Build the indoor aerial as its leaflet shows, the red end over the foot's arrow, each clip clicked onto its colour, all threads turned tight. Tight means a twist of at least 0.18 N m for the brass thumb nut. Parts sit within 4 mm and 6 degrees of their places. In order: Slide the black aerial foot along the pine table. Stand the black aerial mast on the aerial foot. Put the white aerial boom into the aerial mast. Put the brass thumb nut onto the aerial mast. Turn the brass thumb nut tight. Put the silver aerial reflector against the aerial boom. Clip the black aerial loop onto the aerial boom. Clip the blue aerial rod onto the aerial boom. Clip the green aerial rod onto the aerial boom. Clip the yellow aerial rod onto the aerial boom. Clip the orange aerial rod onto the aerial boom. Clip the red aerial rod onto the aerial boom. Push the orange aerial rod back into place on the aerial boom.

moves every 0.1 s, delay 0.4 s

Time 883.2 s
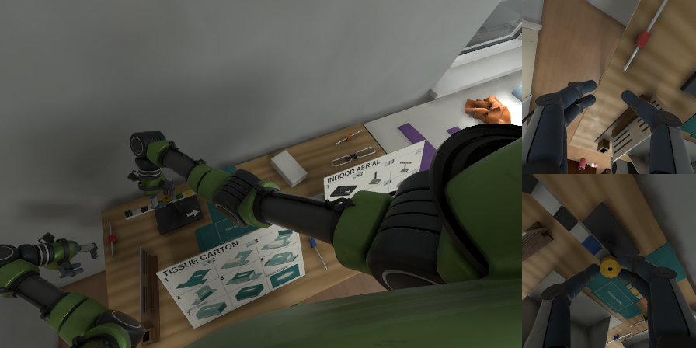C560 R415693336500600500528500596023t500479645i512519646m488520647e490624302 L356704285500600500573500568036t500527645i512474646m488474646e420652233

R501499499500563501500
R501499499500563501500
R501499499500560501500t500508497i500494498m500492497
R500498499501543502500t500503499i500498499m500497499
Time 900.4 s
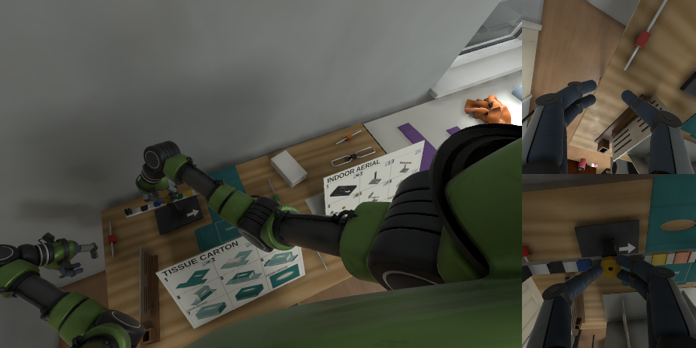C560 R415693336501600500594499533018t500483644i512518646m488517646e502638292 L356704285500600500573500568036t500527645i512474646m488474646e420652233

hold
R502499500500515500500
R502499500500528500500
R502499500500532500500
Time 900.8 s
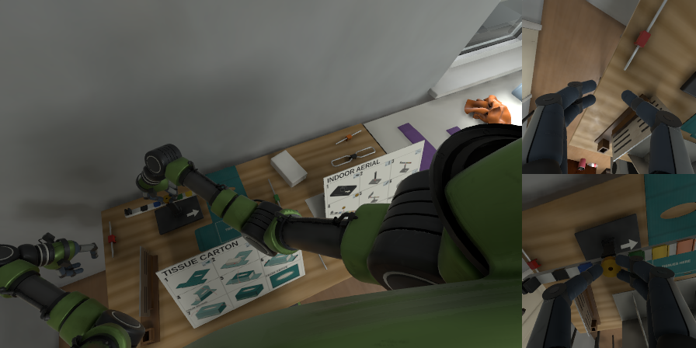C560 R415693336500600500598500520017t500483644i512517646m488518646e504640290 L356704285500600500573500568036t500527645i512474646m488474646e420652233

R502499499500526500500
R502499499500516500500
Rt500526487m500475489
hold
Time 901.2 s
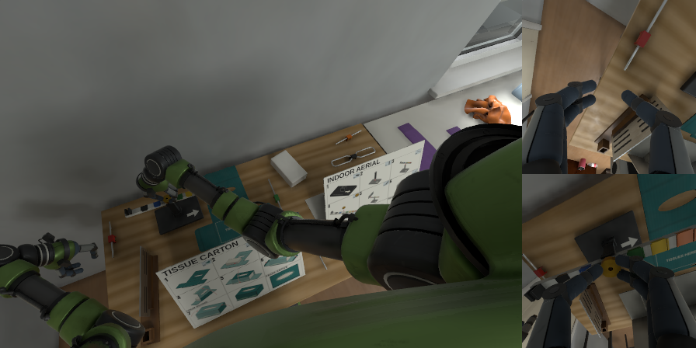C560 R415693336500600500600500508017t500483644i512517646m488518646e505641289 L356704285500600500573500568036t500527645i512474646m488474646e420652233

R502502498500502499500t500524487m500477489
hold
R502502499
Rt500521489i500483492m500481492
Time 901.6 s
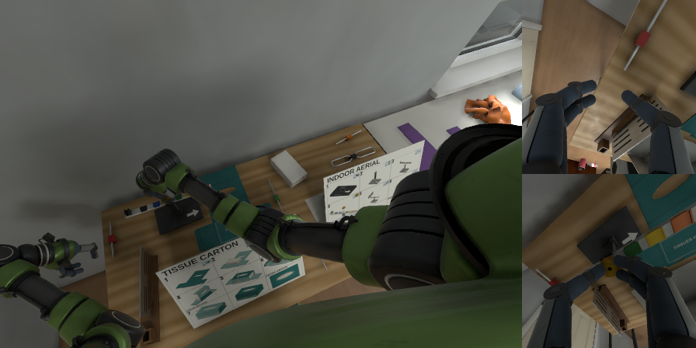C560 R415692336499600500599501486012t500486642i512514645m488516646e506642287 L356704285500600500573500568036t500527645i512474646m488474646e420652234

Rt500508497i500494497m500493497
Rt500492502i500508500m500506500
Rt500486503i500513501m500511501
Rt500483504i500515502m500512502
Rt500484503i500510501m500508501
Rt500485503i500503500m500503500
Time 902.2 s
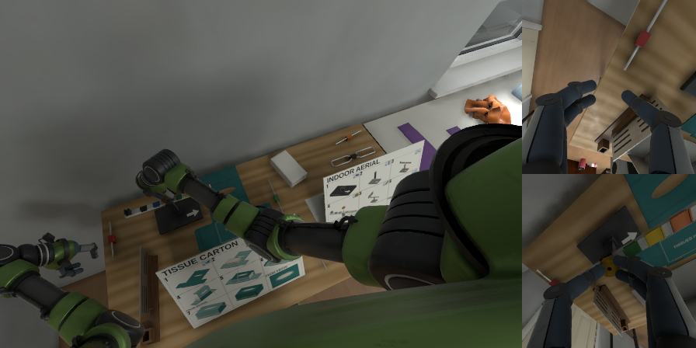C560 R415692336499600500599501485012t500486642i512514645m488516646e505642287 L356704285500600500573500568036t500527645i512474646m488474646e420652234

Rt500493501
Rt500502500i500499500m500499500
R502498499500499500500t500505499
R502498499500487500500
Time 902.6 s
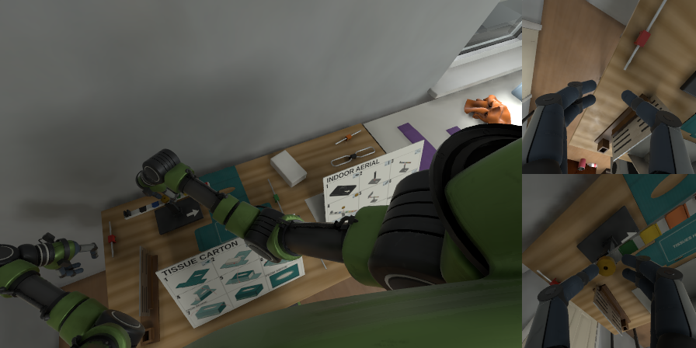C560 R415692337499600500599501484032t500477644i512526646m488526647e505642287 L356704285500600500573500568036t500527645i512474646m488474646e420652234

R502497499500466500500
R501497499500446500500
R500497499500434500500t500501500
R500497499500430501500
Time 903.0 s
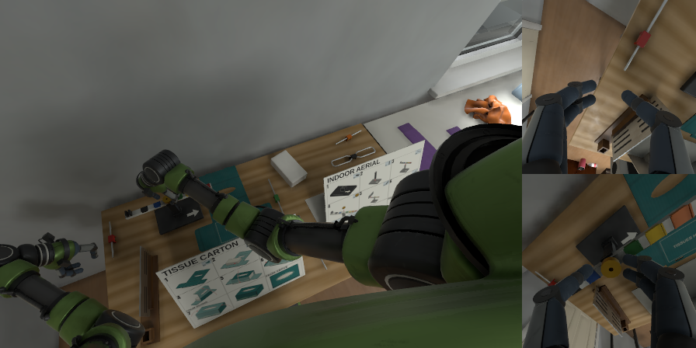C560 R415693336500600500599500485041t500469646i512527646m488527647e506642287 L356704285500600500573500568036t500527645i512474646m488474646e420652234

R500498499500429501500
R501498499499429501500t500502500i500498500m500498500
R501499499499429501500t500512497i500491498m500490498
R502499499499442501500t500507500i500493500m500493500
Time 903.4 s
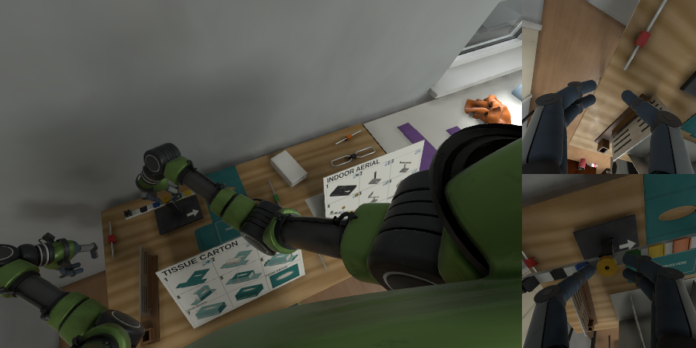C560 R415693336501600500597499523039t500471645i512527646m488527647e502639292 L356704285500600500573500568036t500527645i512474646m488474646e420652234

R502500498499464500500t500503501i500491501
Rt500495502i500498501m500497501
Rt500500501i500501500m500499500
R502500499500512500500t500514495i500493497m500491497
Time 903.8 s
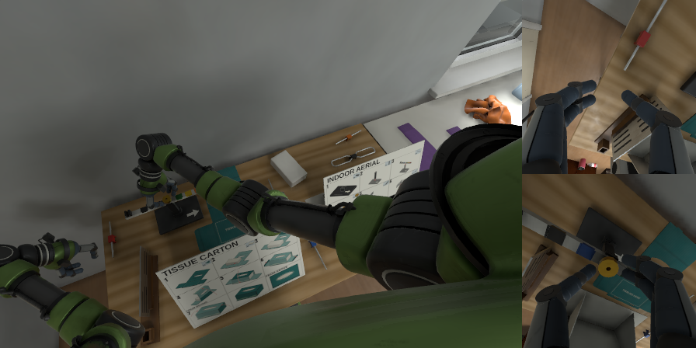C560 R415693336500600501542499591032t500475645i512525646m488524646e492627300 L356704285500600500573500568036t500527645i512474646m488474646e420652233

R501500500500533500500t500527489i500482493m500482493
R501500499500544500500t500531483i500475489m500477489
R501499499500539501500t500528485
R501498499500526501500i500474489m500479491
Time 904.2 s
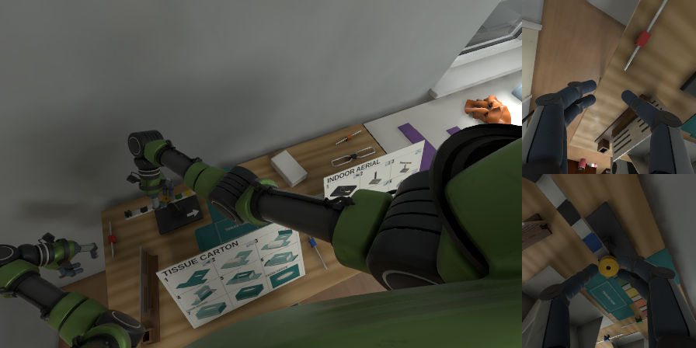C560 R415693336500600500512500599026t500476646i512519647m488519647e487620303 L356704285500600500573500568036t500527645i512474646m488474646e420652233

R500498500500514501500i500472488m500484494
hold
hold
hold
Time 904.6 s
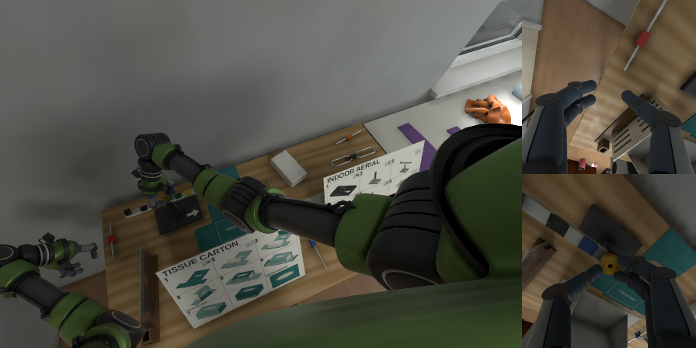C560 R415693336501600500547499588016t500483643i512520646m488512644e493628300 L356704285500600500573500568036t500527645i512474646m488474646e420652234

hold
Rt500514495i500485495m500492497
Rt500501500i500499500m500499500
Rt500499500i500501500m500501500
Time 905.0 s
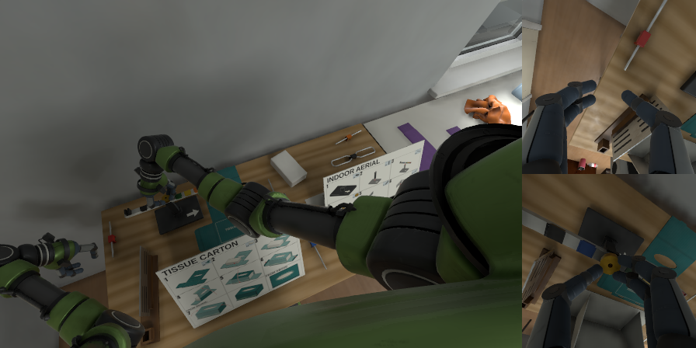C560 R415693335500600500556500583016t500483643i512520646m488512644e495630299 L356704285500600500573500568036t500527645i512474646m488474646e420652234

Rt500498500i500503500m500503500
Rt500497500i500503500m500504500
Rt500494500i500505500m500511501
Rt500492500m500513501
Rt500494501i500502500m500511501
Rt500498501m500505501
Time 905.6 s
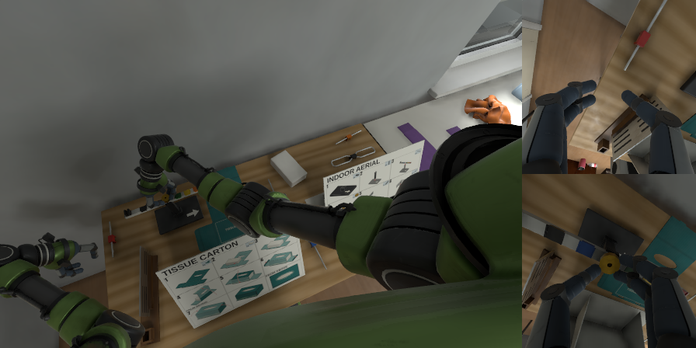C560 R415693336500600500557500582021t500480644i512523647m488513645e495630299 L356704285500600500573500568036t500527645i512474646m488474646e420652234

Rt500500501
hold
hold
hold
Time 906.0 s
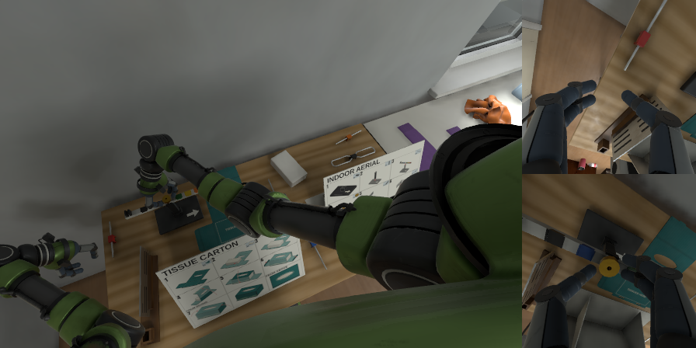C560 R415693336500600500557500582037t500472645i512527647m488525646e495630299 L356704285500600500573500568036t500527645i512474646m488474646e420652233

hold
hold
hold
hold
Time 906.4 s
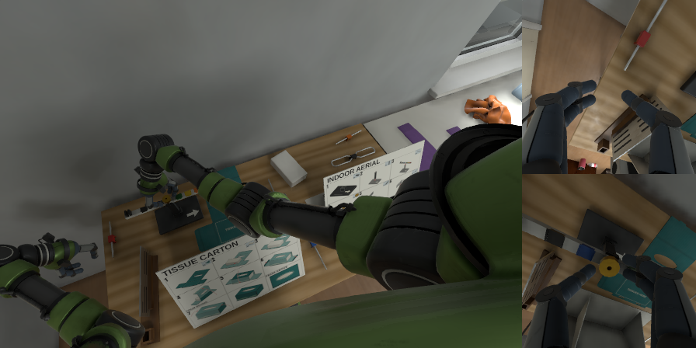C560 R415693336500600500557500582038t500472645i512527647m488527647e495630299 L356704285500600500573500568036t500527645i512474646m488474646e420652233

R502494500t500501500i500498500
R502488500i500499500m500499500
R502480500
R503476499
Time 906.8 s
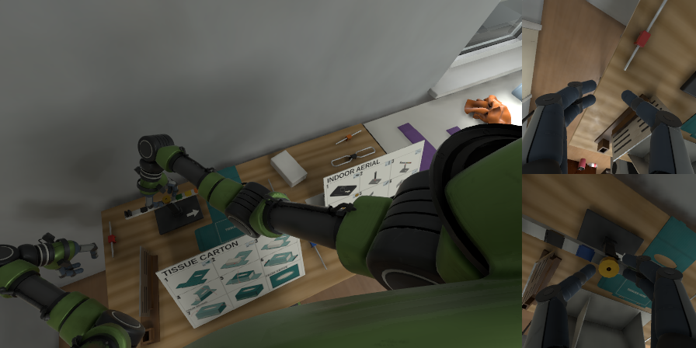C560 R415693336500600500557500582038t500472645i512527647m488527647e495630299 L356704285500600500573500568036t500527645i512474646m488474646e420652233

R510476500498502500500
R521481500497505500500
R540490502494510499500
R557498502493513499500
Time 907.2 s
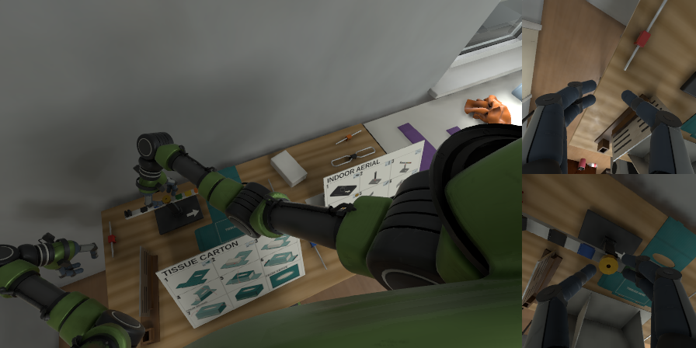C560 R415690336500600500557500582036t500473645i512526647m488527647e495631298 L356704285500600500573500568036t500527645i512474646m488474646e420652233

R569502502492516499500
R573503502492517499500
R573501501492519499500
R573500501493519499500
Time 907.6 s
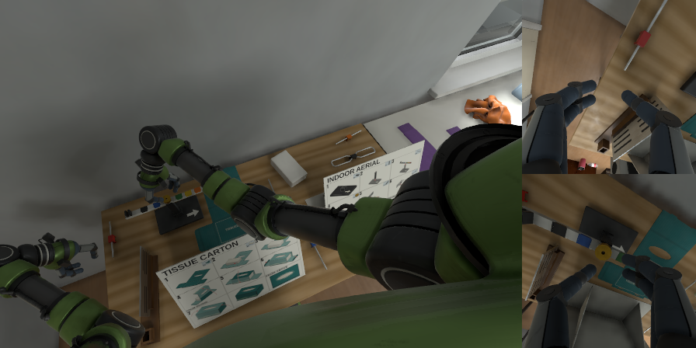C560 R421684336500600497561502579036t500473645i512526647m488526646e500634298 L356704285500600500573500568036t500527645i512474646m488474646e420652234

R573499500494520500500
R573499499495520500500
R574498499496521500500
R574497498497522500500
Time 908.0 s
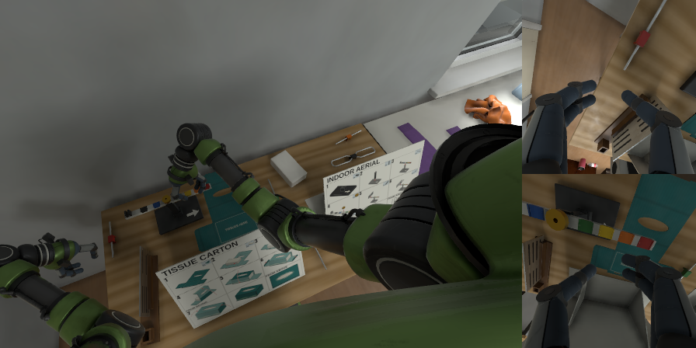C560 R443685336499599488575508565036t500473645i512526647m488526646e516645292 L356704285500600500573500568036t500527645i512474646m488474646e420652233

R574496498498523501500
R573495497499523501500
R573495496500524500500
R572494495501524499500
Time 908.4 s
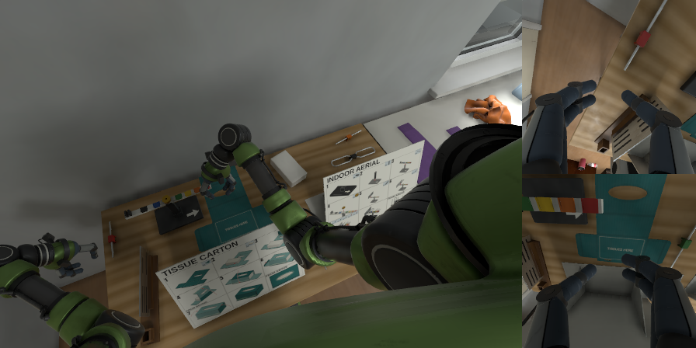C560 R467684336495598483588512546036t500473645i512526647m488526646e531651283 L356704285500600500573500568036t500527645i512474646m488474646e420652233

R572495493502524499500
R572495491502523499500
R572495489503522498500
R572496487503521497500
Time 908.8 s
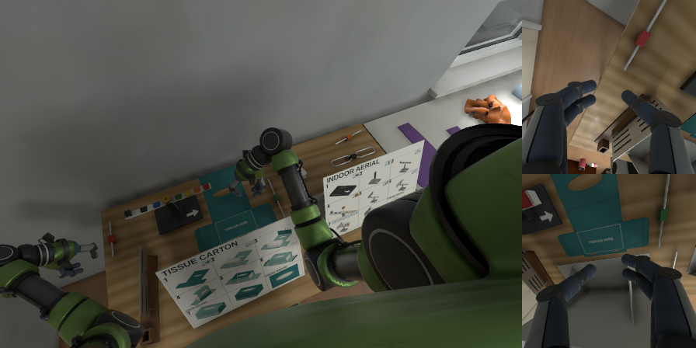C560 R490683335489598483597515521036t500473645i512526647m488526646e542655270 L355704285500600500573500568036t500527645i512474646m488474646e419652234

R571497484503520496500
R571499482503520495500
R570502480503519495500
R569505479502518495500
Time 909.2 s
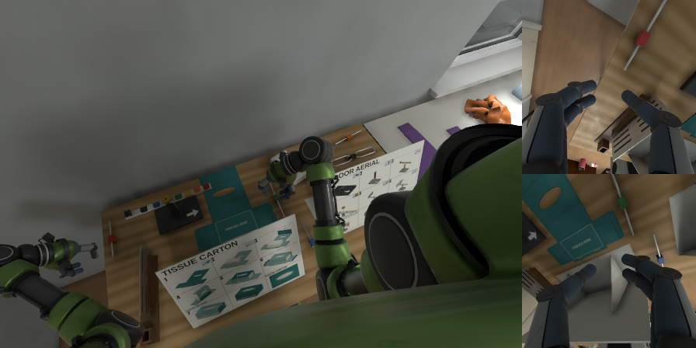C560 R514681333485598489599514494036t500473645i512526647m488526646e546655256 L355704285500600500573500568036t500527645i512474646m488474646e419652234

R569511480502519496500
R569517481501519497500
R568523484501520498500
R567528486502521499500
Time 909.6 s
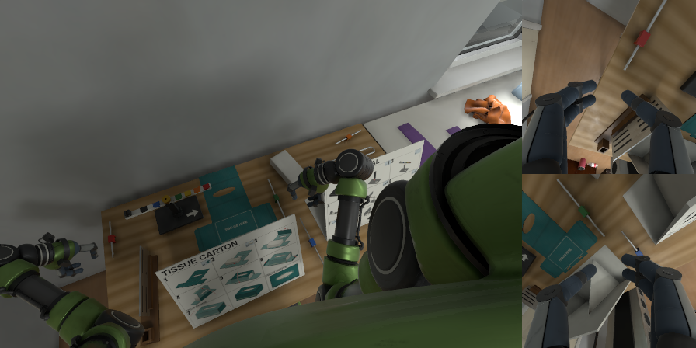C560 R537681327487599496595511472036t500473645i512526647m488526646e542654245 L355704285500600500573500568036t500527645i512474646m488474646e419652234

R566532488502522500500
R565534488502522500500
R564536487502522499500
R563537485502522499500
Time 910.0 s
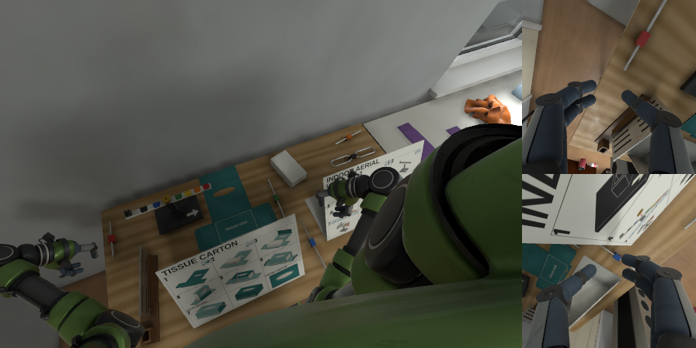C560 R559685321489599500587510452036t500473645i512526647m488526646e534653244 L355704285500600500573500568036t500527645i512474646m488474646e419652234

R562538483502522498500
R560538480501522498500
R558538476501522498500
R555537473501522498500
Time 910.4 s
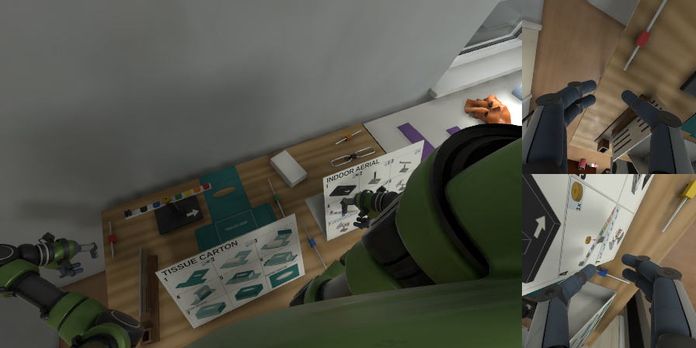C560 R580696317489599505572512432036t500473645i512526647m488526646e531654250 L355704285500600500573500568036t500527645i512474646m488474646e419652234

R547532474500519498500
R537526478500515498500
R524516486
hold
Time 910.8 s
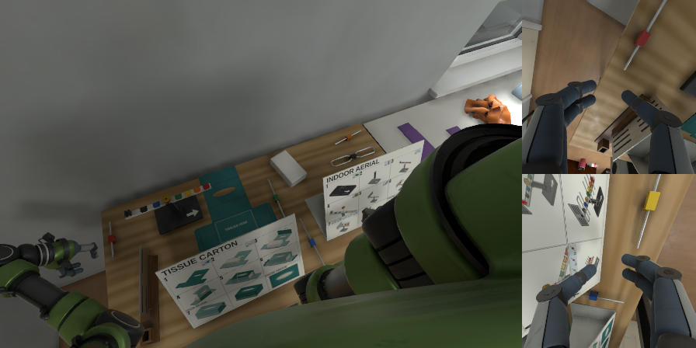C560 R599708311491599510553513416036t500473645i512526647m488526646e534654256 L355704285500600500573500568036t500527645i512474646m488474646e419652234

R505502497
hold
hold
hold
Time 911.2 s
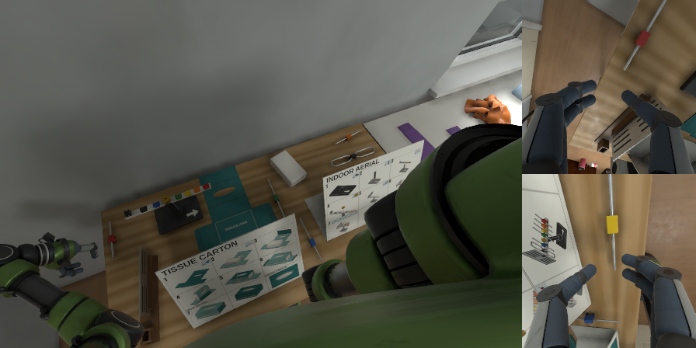C560 R612717303494599512536513408036t500473645i512526647m488526646e538655259 L355704285500600500573500568036t500527645i512474646m488474646e419652234

hold
hold
R500501499
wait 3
B499500500
B492503500
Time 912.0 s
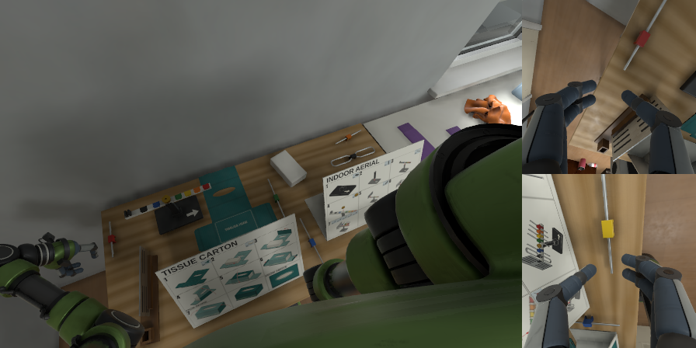C560 R613717303495599511536512407036t500473645i512526647m488526646e539655260 L355704285500600500573500568036t500527645i512474646m488474646e419652234

B480507500
R500499498500501500500 B466513501
B455517501
B447521501
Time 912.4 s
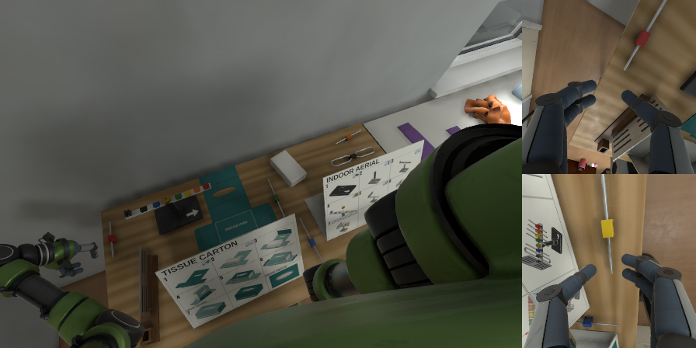C560 R613718302495599511536512407036t500473645i512526647m488526646e539655259 L355704285500600500573500568036t500527645i512474646m488474646e419652234

B444522501
B445521501
B451519501
B461515501
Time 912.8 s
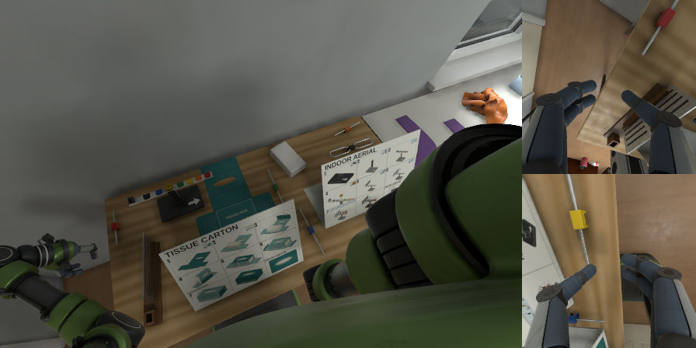C560 R613718301495599511535512407036t500473645i512526647m488526646e539655257 L355703283500600499573500568036t500527645i512474646m488474646e419652231

R501501502 B473511500
B486505500
hold
hold
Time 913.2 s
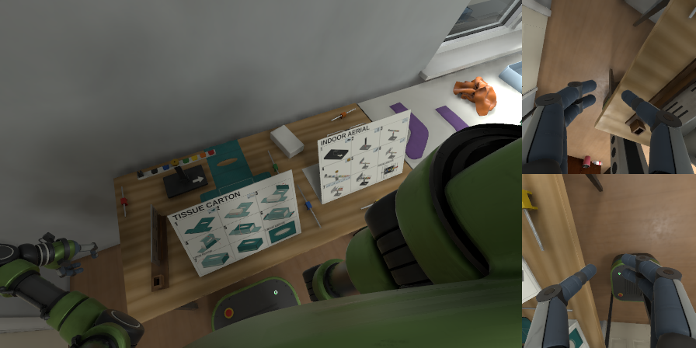C560 R613718304496599512535512407036t500473645i512526647m488526646e539655261 L355704286500600500573500568036t500527645i512474646m488474646e419652236

hold
hold
hold
L498486501502501502500t500499500i500501500m500501500
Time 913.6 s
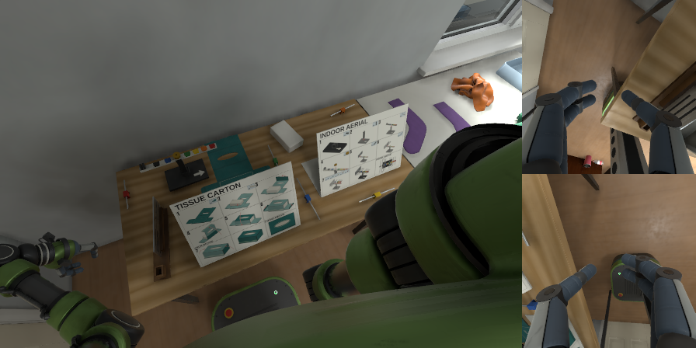C560 R613718304495599512535512407036t500473645i512526647m488526646e539655261 L355704286500600500573500568036t500527645i512474646m488474646e419652235

L499475509503502505500t500498500i500502500
L509469524504507507500t500491498i500507499m500507499
L523472537504512508500t500498500i500501500m500501500
L537480544503516506500t500491497i500507498m500507498
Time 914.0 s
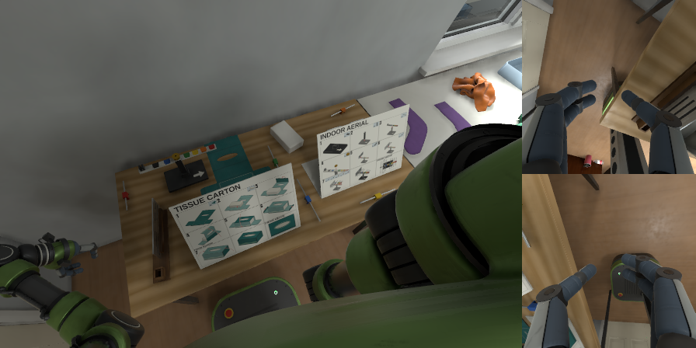C560 R613718302495599511535512407036t500473645i512526647m488526646e539655259 L355703285500600500573500568036t500527645i512474646m488474646e419652234

L546488545502517504500t500503501i500499501m500500501
L552494543502518501500
L554497542501518500500i500497501
L555499541501519499500m500499500
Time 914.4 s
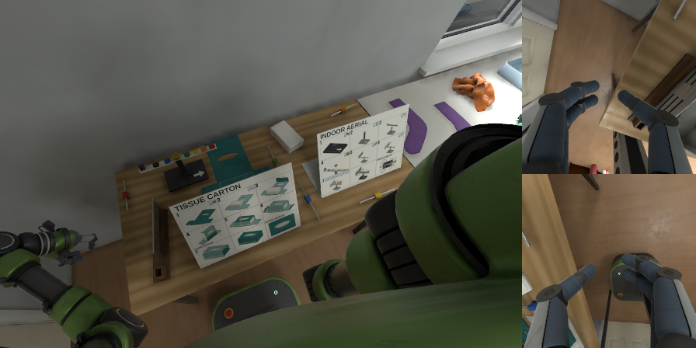C560 R613718303496599511535512407036t500473645i512526647m488526646e539655260 L357695292494600504577502564027t500521644i512478646m488477646e421652235

L555502539500518499500
L556509533498518497500
L554517525495516495500
L543525513494512495500
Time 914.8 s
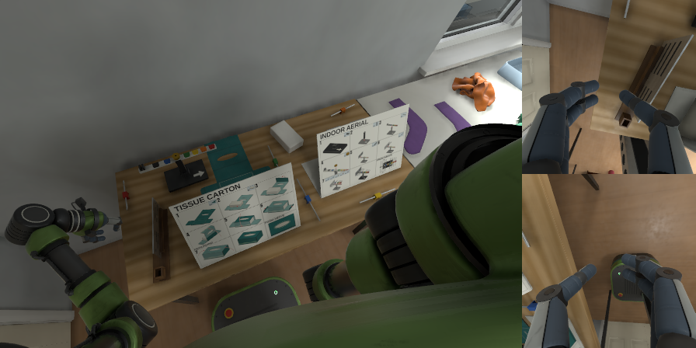C560 R613718303495599511535512407036t500473645i512526647m488526646e538655259 L373692306492599507588504547029t500523645i512478647m488477647e425653237

L529529503494507495500
L515523498
L506514497
hold
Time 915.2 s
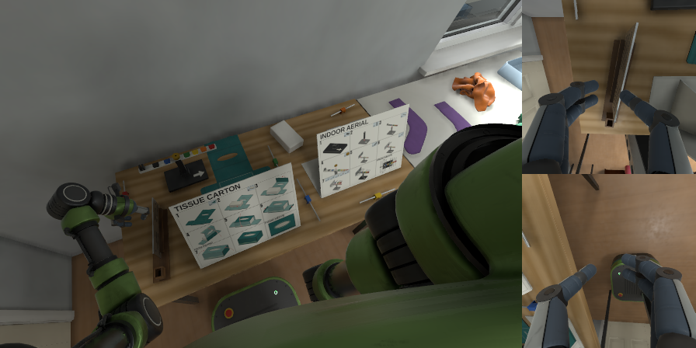C560 R613718303495599511535512407036t500473645i512526647m488526646e538655259 L392695318495600506596503528030t500524645i512477647m488477646e428652241

L500502498
hold
L500500499
hold
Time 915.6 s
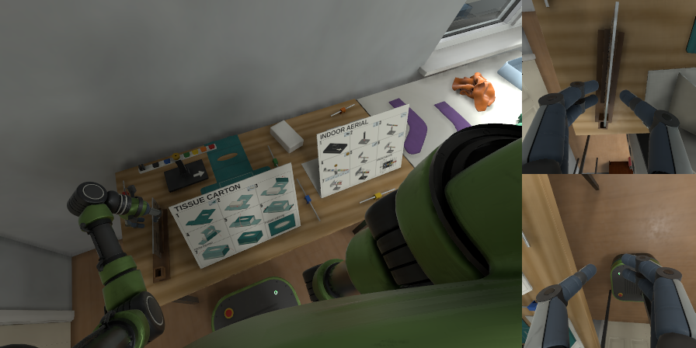C560 R613718303495599511535512407036t500473645i512526647m488526646e538655259 L399703318499600500598501522030t500524645i512477647m488477646e429652242

hold
hold
hold
L499499500
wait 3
L500507500
L500516501
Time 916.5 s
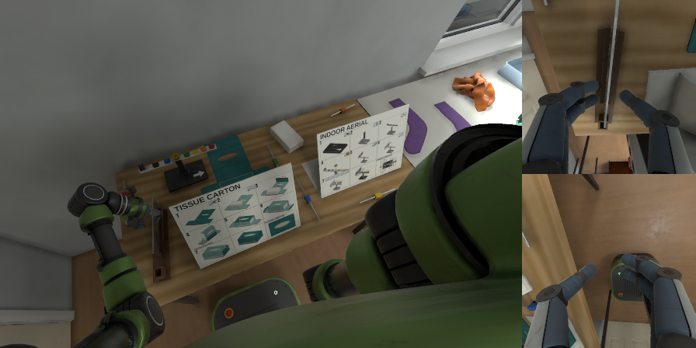C560 R613718303495599511535512407036t500473645i512526647m488526646e538655259 L399704318500600500598500522030t500524645i512477647m488477646e429652242

L499524501
L499527501499501499500t500497500i500503500m500503500
L499524500t500491497i500507498m500507498
L500519499t500498500i500503500m500502500
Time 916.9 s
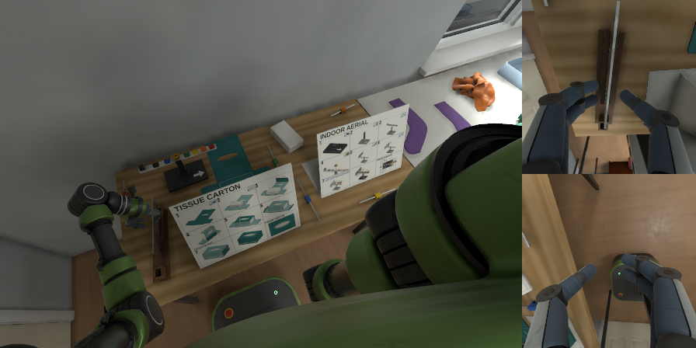C560 R613718303495599511535512407036t500473645i512526647m488526646e538655259 L399704319500600500598500522030t500524645i512477647m488477646e429652242

L500511499t500489497i500509498m500508498
Lt500503501i500498501m500499501
Lt500503501m500498501
Lt500500502i500502501m500501501
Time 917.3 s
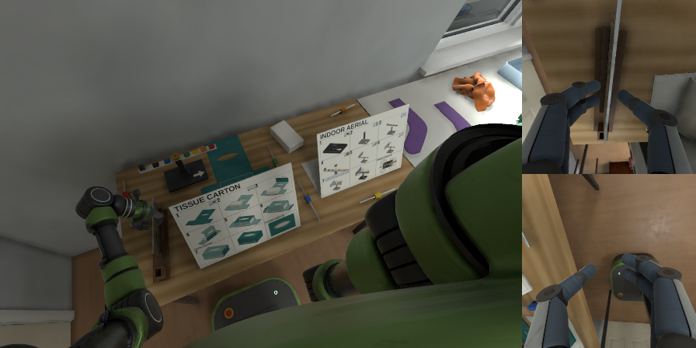C560 R613718303495599511535512407036t500473645i512526647m488526646e538655259 L399713319501600499598500521021t500519644i512481646m488481646e428652243

Lt500497501m500504500
hold
Lt500495500i500505500m500504500
Lt500495500i500505500m500504500
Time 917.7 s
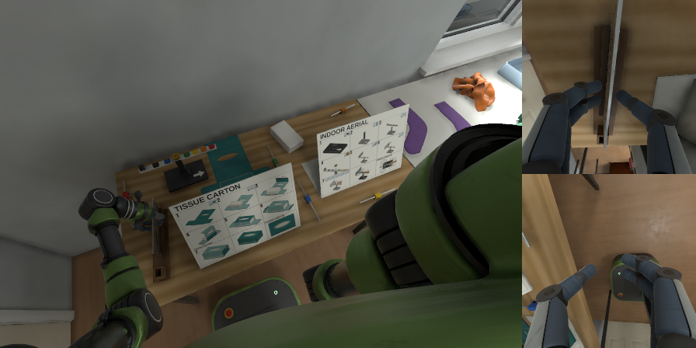C560 R613718303495599511535512407036t500473645i512526647m488526646e538655259 L399715319500600499598500521021t500519645i512481646m488481646e428652244

Lt500495500i500505500m500504500
L500500499t500495500i500505500m500504500
Lt500495500i500505500m500504500
Lt500495500i500505500m500504500
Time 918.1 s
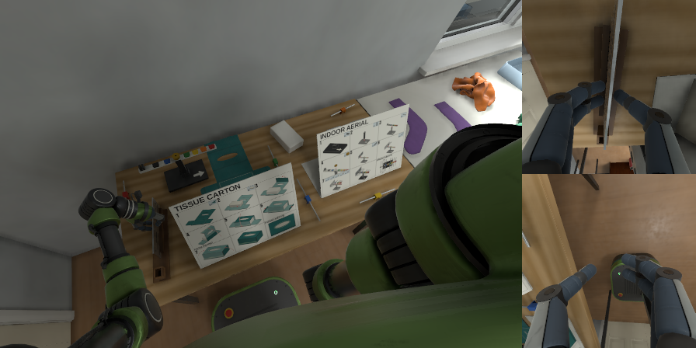C560 R613718303495599511535512407036t500473645i512526647m488526646e538655259 L399715319500600499598500521011t500514645i512487647m488486646e428652244

Lt500501500i500500499m500504501
Lt500492496i500507497m500504498
Lt500478487i500517491m500515492
Lt500467478i500526486m500524486
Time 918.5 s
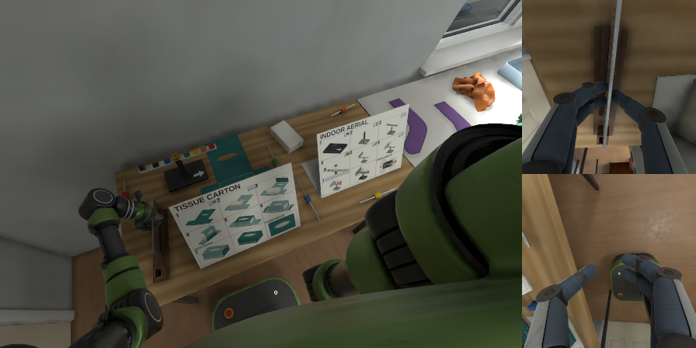C560 R613718303495599511535512407036t500473645i512526647m488526646e538655259 L398715319500600500598500521001t500509646i512491647m488491647e428652244

Lt500466476i500529483m500527484
L501498499
L501493499t500468477i500529483m500527484
L501487499
L500481500
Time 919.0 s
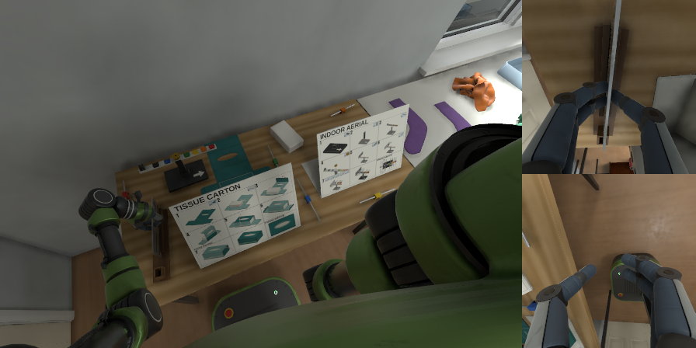C560 R613718303495599511535512407036t500473645i512526647m488526646e539655259 L399715319500600499598500521000t500507644i512492646m488492646e428652244

L500479499
L500480499
L500484499
hold
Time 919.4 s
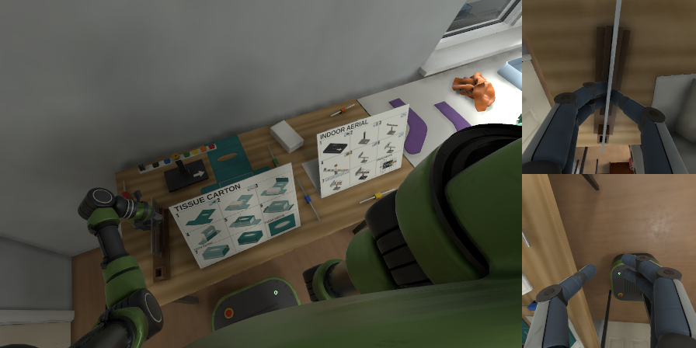C560 R613718303495599511535512407036t500473645i512526647m488526646e539655259 L399714319500600500598500521000t500507644i512492646m488492646e428652243

hold
L500498499
hold
hold
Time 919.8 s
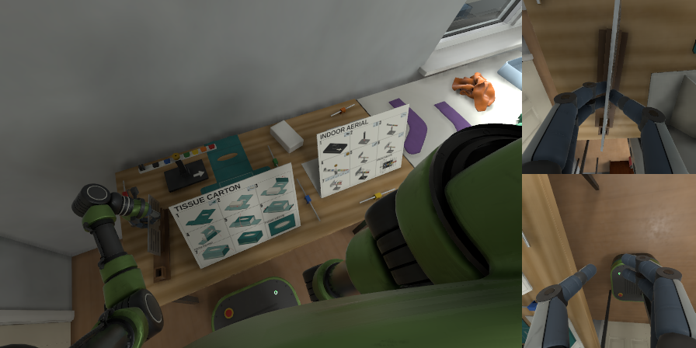C560 R613718303495599511535512407036t500473645i512526647m488526646e538655259 L399707319500600500598500521000t500506644i512492646m488492646e428652243

L497488504503499502500
L493475510506498505500t500469479m500528483
L488460517510497508500
L485451522512497509500
L483446526513496510500
